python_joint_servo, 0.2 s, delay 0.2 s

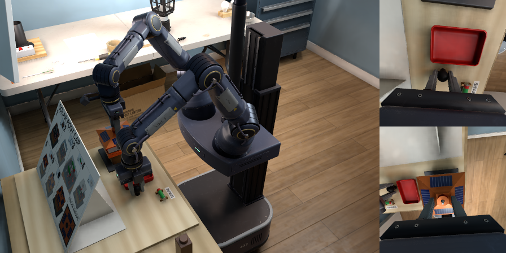R joints -28 42 9 69 -23 82 41, 496 12 154, 0 0 -100, 0 -100 0, 42. L joints -20 36 -26 89 -6 57 92, 510 228 35, -1 0 -100, -100 -1 1, 25. Torso joints 420. Base. Camera 731 1054 978, -36 -69 -62, -88 47 -1
right.servo_j([-0.483, 0.732, 0.156, 1.211, -0.396, 1.429, 0.710])
right.gripper.move(0.042)
left.servo_j([-0.342, 0.632, -0.460, 1.558, -0.100, 0.996, 1.597])
left.gripper.move(0.025)
torso.move(0.420)
base.move(0.000, 0.000, 0.000)

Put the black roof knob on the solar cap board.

right.servo_j([-0.480, 0.735, 0.155, 1.218, -0.396, 1.419, 0.711])
right.gripper.move(0.035)
left.servo_j([-0.343, 0.632, -0.460, 1.559, -0.100, 0.994, 1.598])
left.gripper.move(0.040)
